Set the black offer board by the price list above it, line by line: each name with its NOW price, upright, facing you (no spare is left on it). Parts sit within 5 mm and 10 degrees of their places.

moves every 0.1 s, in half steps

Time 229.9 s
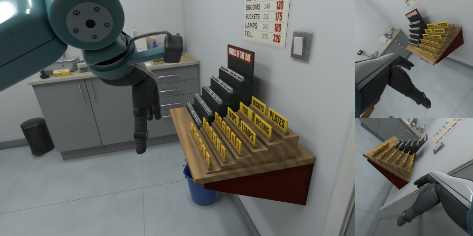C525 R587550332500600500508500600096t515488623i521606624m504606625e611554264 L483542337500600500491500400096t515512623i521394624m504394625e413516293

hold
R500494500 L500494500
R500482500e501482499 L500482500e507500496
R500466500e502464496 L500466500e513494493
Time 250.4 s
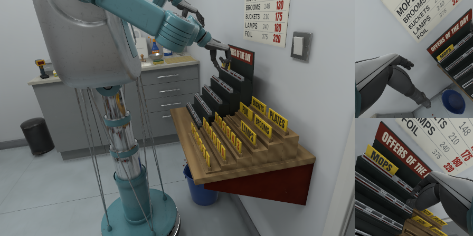C525 R543557493514599502599486509004t515533624i515561625m507544574e496510421 L516518565500600500401500484096t515512623i521394624m504394625e450503612

R484536399
R484538399
R482540401499500501500e461492416
R485542401e459486420
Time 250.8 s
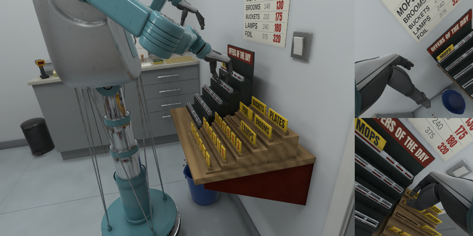C525 R539565472513599502599487509004t515533624i515561625m507544574e488509401 L516518565500600500401500484096t515512623i521394624m504394625e450503612

R487546402e456484428
R485548403e453484434
R485552406e455486441
R485556409e457488450
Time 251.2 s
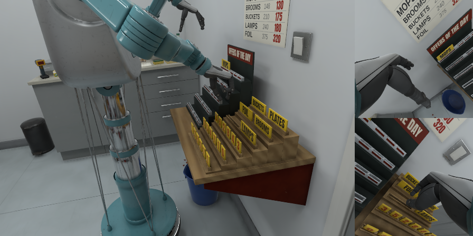C525 R536576452512599502599487509004t515533624i515561625m507544574e479506387 L516518565500600500401500484096t515512623i521394624m504394625e450502612

R488562418
R492566430
R494568456
R496564479
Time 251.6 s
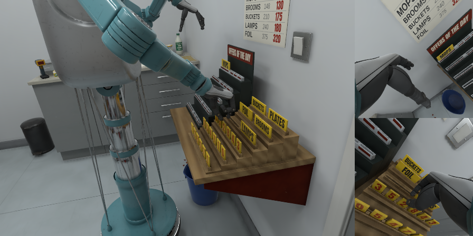C525 R534590439512599502599488509004t515533624i515561625m507544574e472507382 L516518565500600500401500484096t515512623i521394624m504394625e450503612

R499548493
R500532500
R500516500
hold
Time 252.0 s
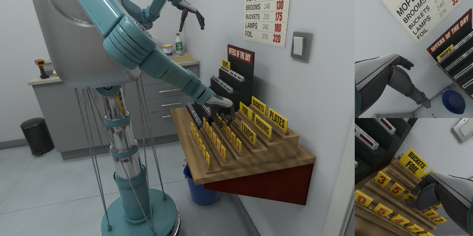C525 R534596439512599502599488509004t515533624i515561625m507544574e471511384 L516518565500600500401500484096t515512623i521394624m504394625e450503612

R500500500
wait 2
R501502499t500505500i500496500
hold
R500502500t500505500i500496500
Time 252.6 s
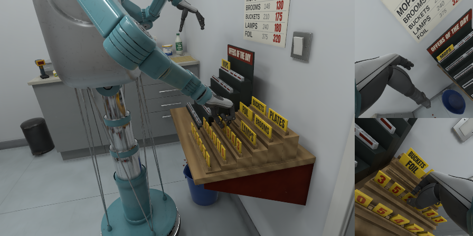C525 R534596439512599502599488509000t515537624i516558625m507544574e471511384 L516518565500600500401500484096t515512623i521394624m504394625e450503612

Rt500504500i500496500
Rt500504500i500496500
R501498499t500505500i500496500
R500488500t501503499i501497499
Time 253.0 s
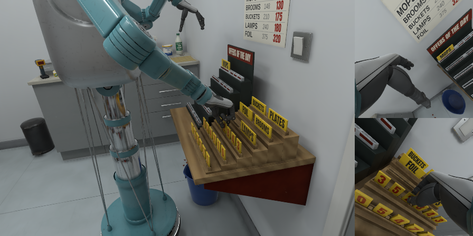C525 R534596439512599501599488509000t515539625i516556626m507544574e471511384 L516518565500600500401500484096t515512623i521394624m504394625e450503612

R500474500t501505498i501494498m500500497
R501452501
R503434506t500508498i501493498m500500497e509462480
R505418514m500500497
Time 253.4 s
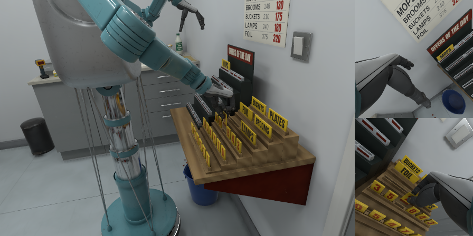C525 R535584440513599502599487509000t515540625i516555626m507544571e472506381 L516517565500600500401500484096t515512623i521394624m504394625e450502612

R509408527m500500497
R514410547
R520416561500500500500t501507498m500500497
R525428576
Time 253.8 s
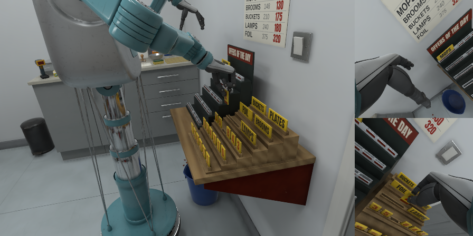C525 R538566450513599502599487509000t515540625i516555626m507544567e477501382 L516518565500600500401500484096t515512623i521394624m504394625e450502612

R526438583500500497500e553504549
R529446588
R530454593
R533464596
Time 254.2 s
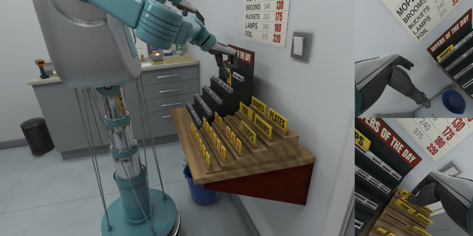C525 R544555469514599502599486509000t515540625i516555626m507544566e488503395 L516518565500600500401500484096t515512623i521394624m504394625e450503612

R533470598500500497500
R532474600e543506592
R532478600e540500594
R532486600500500497500e532498597
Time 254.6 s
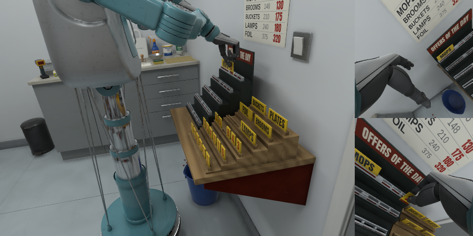C525 R551550490515599501598485509000t515540625i516555626m507544566e497504414 L516518565500600500401500484096t515512623i521394624m504394625e450503612

R532492597e523498597
R529496586e515496585
R523502567
R512510538
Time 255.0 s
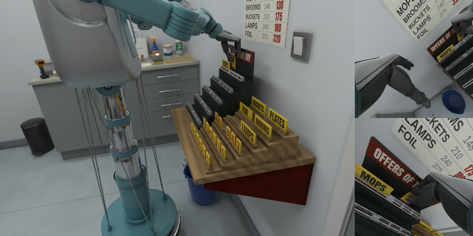C525 R557550507516599501598484508000t515540625i516555626m507544566e501504433 L516518566500600500401500484096t515512623i521394624m504394625e450503612

R504516516
R500514503
R500508500501500499500
hold
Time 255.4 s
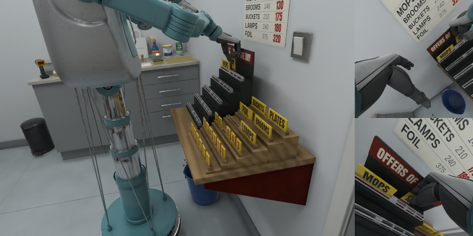C525 R557552508516599502598484508000t515540625i516555626m507544566e501505435 L516518565500600500401500484096t515512623i521394624m504394625e450503612

hold
hold
R499504499503502500500
R497506500504504502500
R497506500501504501500
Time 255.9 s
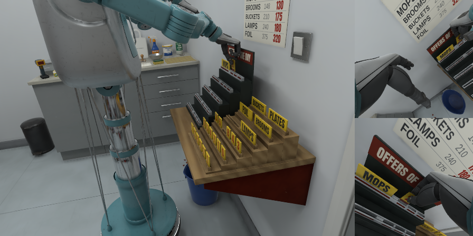C525 R557553508516599503598484507000t515540625i516555626m507544566e500506435 L516518565500600500401500484096t515512623i521394624m504394625e450503612

R499506501
R500508500
R500510500
R500516500
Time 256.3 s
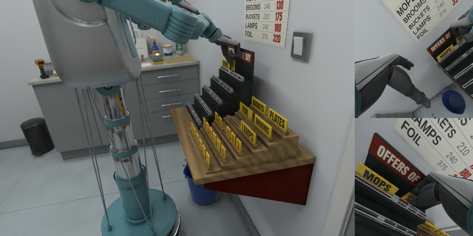C525 R557555508516599503599484506000t515540625i516555626m507544566e500506436 L516518565500600500401500484096t515512623i521394624m504394625e450503612

R500522500
R500518500
R500510500
hold
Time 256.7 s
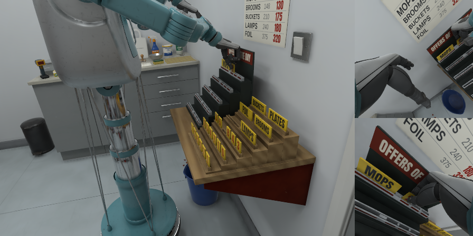C525 R557558508516599503599484506000t515540625i516555626m507544566e499508436 L516518565500600500401500484096t515512623i521394624m504394625e450503612

hold
R500502500t502505498i501495498m500501499
R500504500t500502499i500498499m500500499
Rt500499500i500501500m500499500
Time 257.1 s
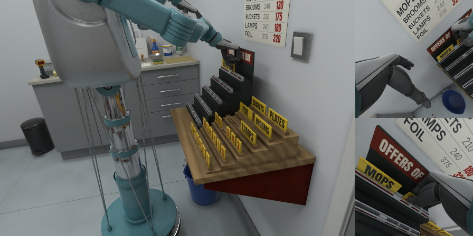C525 R557558508516599503599484506000t515540625i516555626m507544566e499508436 L516518565500600500401500484096t515512623i521394624m504394625e450503612

Rt500499500i500501500m500499501
R500500500t500498500i500502500
R497498500t500497500i500502500
R497494500t500494500i499505500m500500501
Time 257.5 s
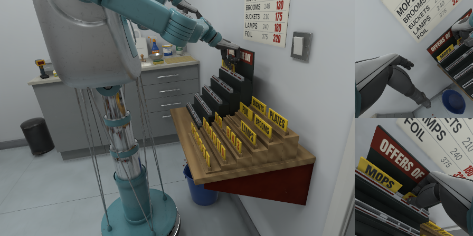C525 R556558508516599503599484506000t515537625i516558626m507543567e499508436 L516518565500600500401500484096t515512623i521394624m504394625e450503612

R499488499t500494500m500500502
R500476500t500496500
R500466500i500501500m500500502
R496462493m500500502e510480488
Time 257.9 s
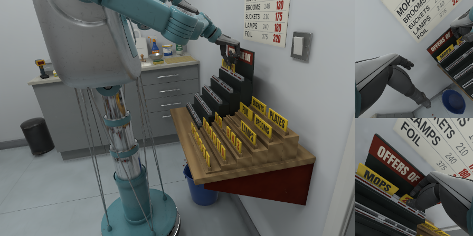C525 R556553508516599503599484506005t515532625i516561626m507543569e500507435 L516518565500600500401500484096t515512623i521394624m504394625e450503612

R492466483m500500502
R481484460m499500502 L500500500
R469506436m499500502
R461524418m500500502
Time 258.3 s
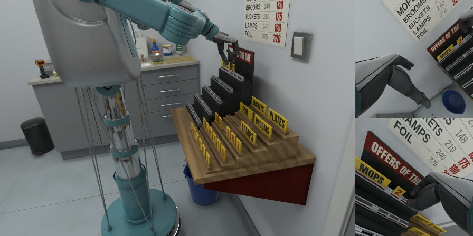C525 R551551498516599503599484506005t515532625i516561626m506543572e499506426 L516518566500600500401500484096t515512623i521394624m504394625e450502612

R457532411500500503500m500500502
R457538408m500500502e468506409
R457542411499498501500
R458544413499498501500
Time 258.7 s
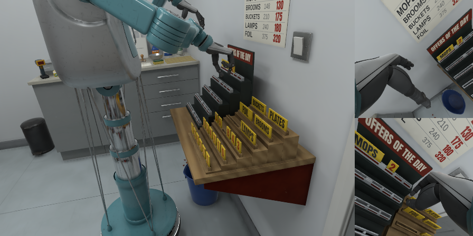C525 R542559479515599503599485507005t515532625i516561626m506543574e492508407 L516518565500600500401500484096t515512623i521394624m504394625e450503612

R458546413498500504500
R460548414
R458550416e452488432
R459552417499498501500
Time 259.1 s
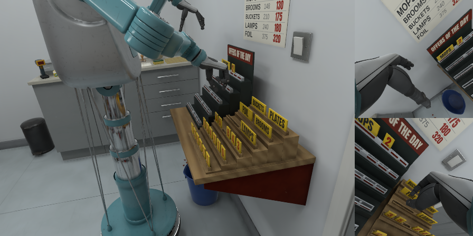C525 R533569460514599502599486507005t515532625i516561626m506543574e482507391 L516517565500600500401500484096t515512623i521394624m504394625e450502612

R461554418
R461560421
R462564423499500501500
R466570430
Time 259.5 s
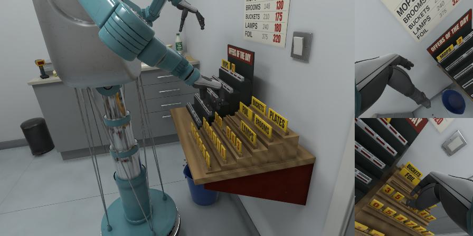C525 R525582444513599501599487508005t515532625i516561626m506543574e471505380 L516518565500600500401500484096t515512623i521394624m504394625e450502612

R472574441
R482572464500500503500
R492566483e498522513
R499548496500500500500
